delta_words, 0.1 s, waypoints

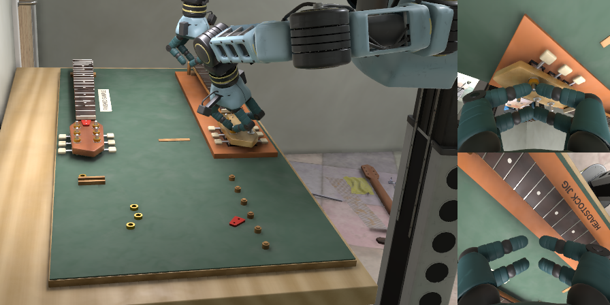R -63 471 1614, 0 100 0, 84 0 -54, 13, tips 19 -15 109, 19 15 109, -19 14 109, -19 -14 109. L 60 514 1322, 29 90 34, -75 -1 66, 4, tips 19 10 109, 19 -10 109, -19 -6 107, -19 6 107. Base. Camera 574, 3 40 92, 100 -7 0

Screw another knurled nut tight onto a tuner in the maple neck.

R right 0 tipaway 0 open 1t500500500i500500500m500500500r500500500 L right 6 near 17 cw 51 close 4t500495497i500508494m500504497r500496497 B500500500
